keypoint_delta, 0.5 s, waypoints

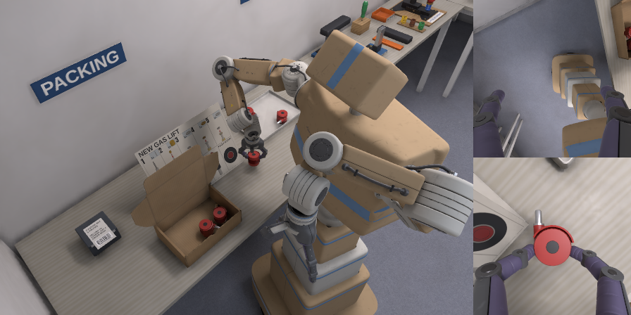R 30 1196 1078, 4 97 23, 100 -1 -9, 42, tips 0 -29 146, 0 29 146. L 107 782 413, 0 100 0, -41 0 91, 126, tips 0 75 146, 0 -74 147. Base. Camera 1276, -3 74 67, 100 4 0

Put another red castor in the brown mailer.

R449440334478496472441500525t500522493i500467488 L501500499 B500500500
